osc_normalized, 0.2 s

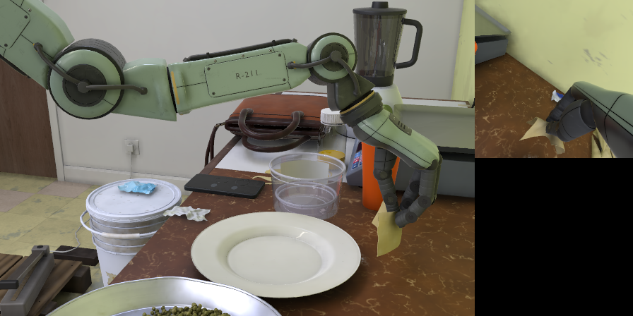R 767 -327 94, 0 0 -100, 67 -75 0, 0, tips 19 46 149, 27 60 150, 5 58 150, -16 59 146. Camera 174 -873 460, 45 82 -34, 87 -48 -1

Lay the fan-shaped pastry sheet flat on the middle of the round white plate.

[-0.153, 0.085, 0.020, 0.000, 0.000, 0.000, 0.99, 0.000, 0.000, 0.000, 0.000, 0.000, 0.000, 0.000, 0.000, 0.000, 0.000, 0.000, 0.000]
